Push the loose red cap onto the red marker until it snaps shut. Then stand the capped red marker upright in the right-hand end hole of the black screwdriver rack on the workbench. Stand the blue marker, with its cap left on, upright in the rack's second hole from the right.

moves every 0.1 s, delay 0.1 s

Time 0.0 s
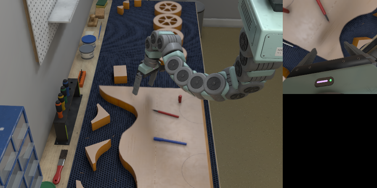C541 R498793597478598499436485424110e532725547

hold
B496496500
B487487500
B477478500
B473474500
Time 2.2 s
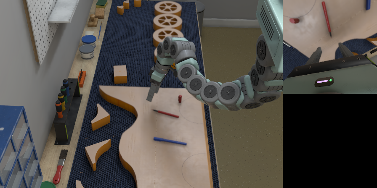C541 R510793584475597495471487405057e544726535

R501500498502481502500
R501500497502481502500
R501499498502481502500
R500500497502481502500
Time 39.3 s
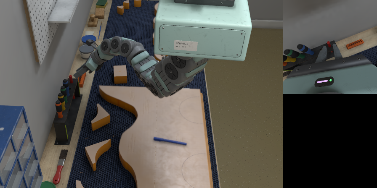C541 R423779610432571517523499597026e507731554

R510496499e505505498
Re494505498
Re492504497
Re491504496
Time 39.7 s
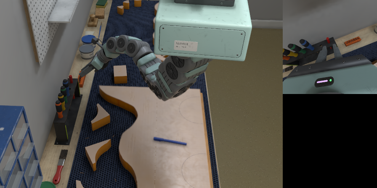C541 R425778609432571517523499597026e507733552

Re490503495
Re490502495
Re490501495
Re490500495
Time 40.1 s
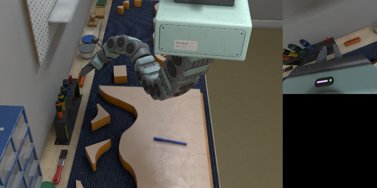C541 R425778609432571517523499597026e503734550

Re490498495
Re491497496
Re491497496
Re491496496
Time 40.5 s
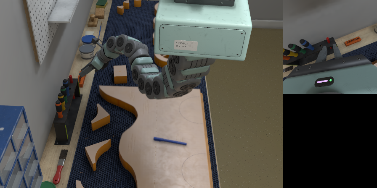C541 R425778609432571517523499597026e500733548

Re491494496
Re491493496
Re491491496
Re493490497
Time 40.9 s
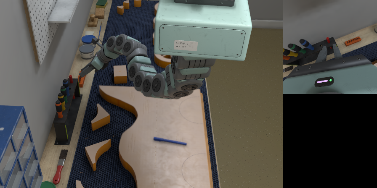C541 R425778609432571516523500597026e496730546

Re495489499
hold
Re498490500
R500501499
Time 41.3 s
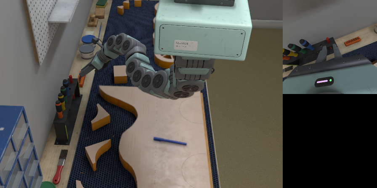C541 R425778609432571517523499597026e495727545

Re498482499
R501500498499500500518
R510495493500499497500
R522500485499499492500
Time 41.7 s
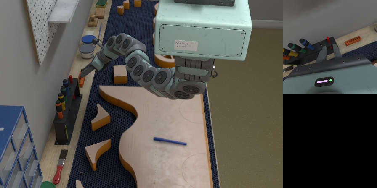C541 R427778608433572516523499597026e494723544

R529505478497500490500
R533507472497500487500
R538511464496500483500e482496470
R540513460495500481500e481494470
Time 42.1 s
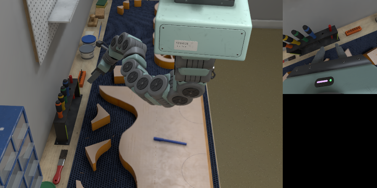C541 R441781596447584513523499597044e488722532

R542513460495500481500e484496472
R542513459495500480500e485498472
R542512459495500480500e484495472
R542511459494500480500e484493472
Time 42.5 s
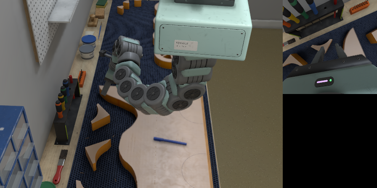C541 R461787577474596507523499597044e481720520

R542511459495500480500e486496473
R543510460495500480500e489499472
R543511459495500480500e492504472
R543510459495500480500e493504472
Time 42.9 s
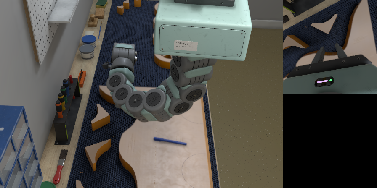C541 R476791563497600501523499597044e477720507

R543509459495500480500e495505472
R543509459495500480500e498510472
R542508459495500480500e499509472
R539507463496500482500e500508474
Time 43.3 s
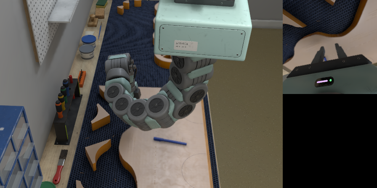C541 R495795545525597494523500597044e476722495

R534506468496500484500e503510477
R528505473496500487500
R522503480497500490500
R516502485498500492500
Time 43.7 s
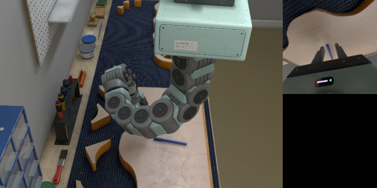C541 R507797534542590490523500597044e478727487

R512502490499500494500
R507501493
R505501495500500498500
R503501497500500498500
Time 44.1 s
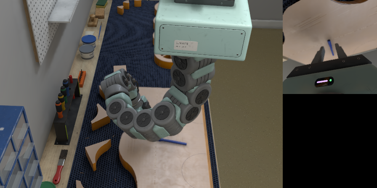C541 R511797530548587489523499597044e479729484

R502501498e497496500
R501500499
hold
hold
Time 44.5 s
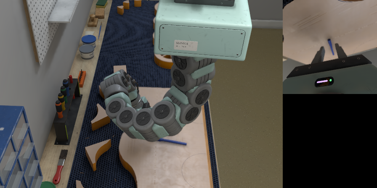C541 R511797530548587489523499597044e478727484

hold
R502503499499500500490
R504507499
R507512499
R509516498
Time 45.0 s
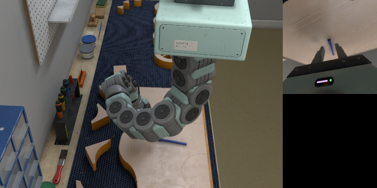C541 R513801529549587488523500597034e480729484

R510517498500500499500
R509515500
R507511501
R506509500
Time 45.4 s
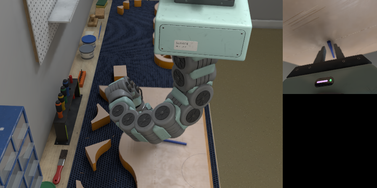C541 R517807529550586488523500597034e482733484

R504507498
R503505498
R502503499
hold
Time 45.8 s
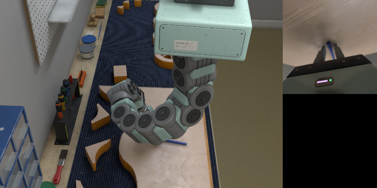C541 R518809529549586488523500597034e483734484

hold
R499500500499500500466
hold
hold
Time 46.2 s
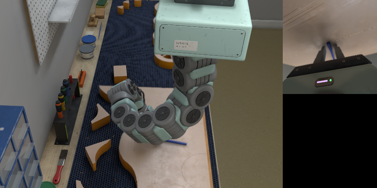C541 R518809529549586488523501597030e483734484

hold
hold
hold
hold
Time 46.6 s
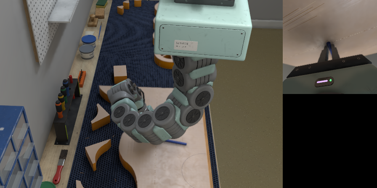C541 R518809529549586488523501597014e483734484

hold
R497497502501500501500
R493494505501500503500
R485489509501500505500
R477485514501500506500
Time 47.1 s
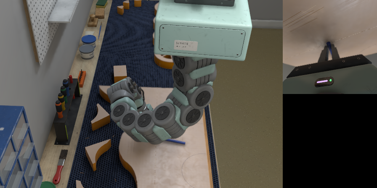C541 R515806530546588489523501597014e482732485

R468483521502500509500
R462482526503499512500
R458483528504499513500e490485517
R457484527504500513500e491487518
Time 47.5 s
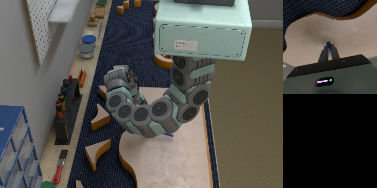C541 R497798542530595493522500597014e477725492

R458484528503500514500
R458485527503500514500
R460486527503500514500e496490519
R460486528503500514500e498493519
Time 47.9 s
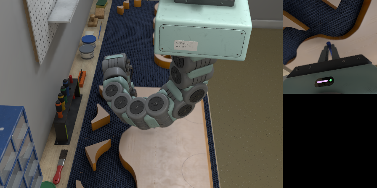C541 R481793552513599497522500597014e474720500

R461485527503500514500
R461484526504500515500e500492517
R462483526504499515500e502495516
R464482526504499515500
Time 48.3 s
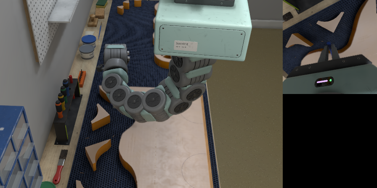C541 R465786563492600502522500598014e474717508

R464481525504498516500
R466481524504498517500e506496517
R468481523503498517500e509500518
R469480523503497517500e511503519
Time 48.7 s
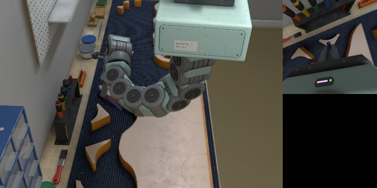C541 R449776575467594506519500598014e476714515

R469479522503497518500e511500518
R470478523503497518500e513502518
R471478523503497519500e516506521
R473479524503496519500e519509522
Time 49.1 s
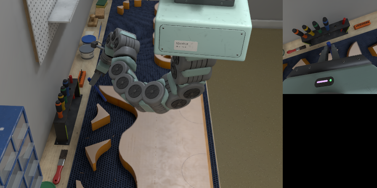C541 R437768583447584508514500599014e481715524

R473480524503496519500e520511523
R473482524503497519500e519510524
R476484523502498518500e519509522
R477487520502498516500
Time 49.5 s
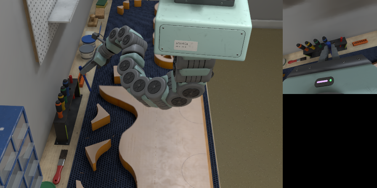C541 R426761593427568507509500600014e488719534

R476491516502498514500
R474496510501498511500e510511514
R475501505501499508500
R477504502501500506500
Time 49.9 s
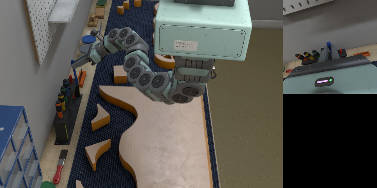C541 R414759598416554505506499600014e493722541

R483506500500501504500
R489508500500501502500
R495508500
R498506500
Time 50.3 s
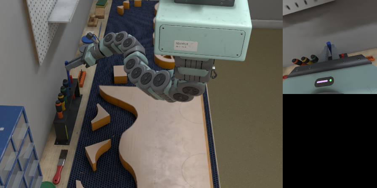C541 R410761598415552506507500600014e493724542

R499504501
hold
R500501500
hold
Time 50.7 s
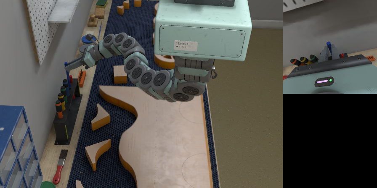C541 R410762598415552506507500600014e493724542

hold
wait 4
R500503501
R499506502
R500506502
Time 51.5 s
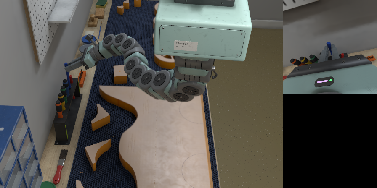C541 R410764599415552506507500600014e494725543

R500504501
R499503501
R498503500
R499503500
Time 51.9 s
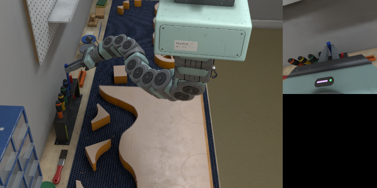C541 R409765599415552506507500600014e494725544

R500503500
R500502501
R500502501
hold
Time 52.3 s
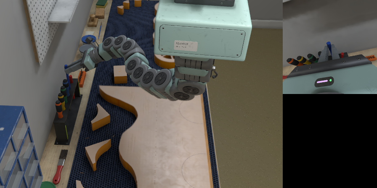C541 R409766599415552506507500600014e495725544

hold
R500500500
hold
R500501500
R500504500
R500509500
R500517500
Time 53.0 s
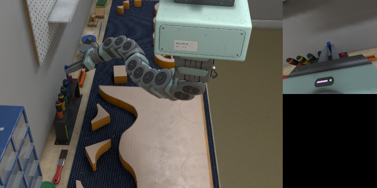C541 R409768599415552506507500600014e495726544

R500525500
R500531500
R500533500500500501500
R500531500
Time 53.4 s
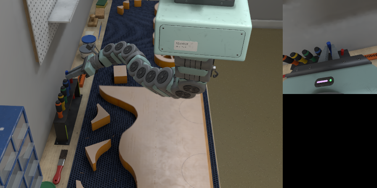C541 R409779599415552506507500600014e500730548

R500526500500500500500
R500520500
R500514500
R500508501
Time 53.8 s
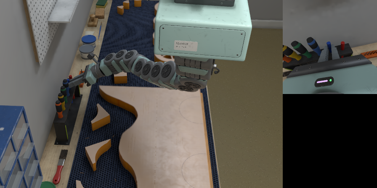C541 R409789599414551506506500600014e503732553

R500506501
R500504500
hold
hold
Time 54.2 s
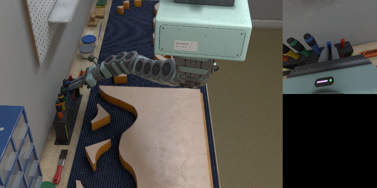C541 R409791599414551505506500600014e504732554

R500500501500500500512
hold
hold
hold
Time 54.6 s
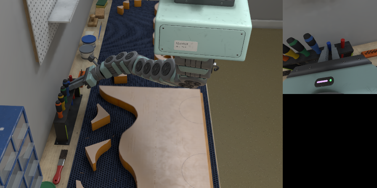C541 R409791599414551505506500600014e504732555

R500500500
hold
R500500499
R503497499
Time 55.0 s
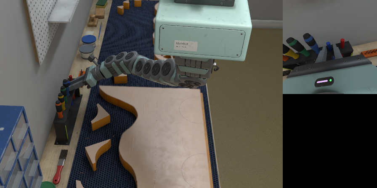C541 R409791599414551506506500600026e504732554

R508494498500500500534e504499492
R515489498e502502483
R523483501e497507475
R528479499
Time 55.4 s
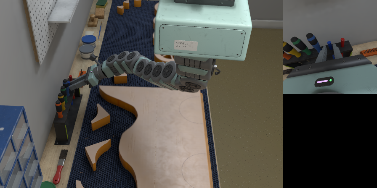C541 R414787599414551506506500600026e503733547

R530477499
R526478500
R521482499
R514487500
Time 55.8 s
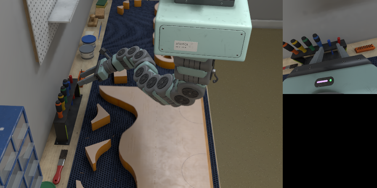C541 R427778598414551506507500600060e503733540

R508492499
R503496499
hold
R499500499
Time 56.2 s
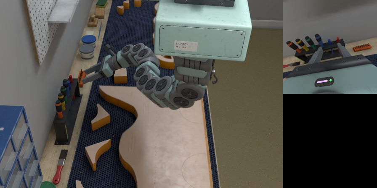C541 R429776598414551506507500600060e503733540

hold
hold
hold
hold
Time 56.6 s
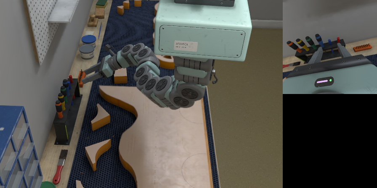C541 R429776598414551506506500600060e503733540

hold
hold
hold
hold
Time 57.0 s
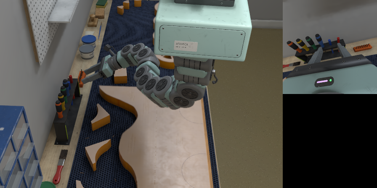C541 R429776598414551506506500600060e503733540

hold
hold
hold
hold
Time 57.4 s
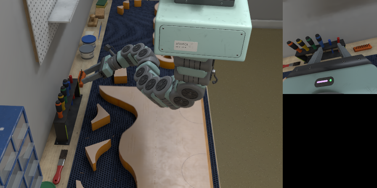C541 R429776598414551506506500600060e503733540

done
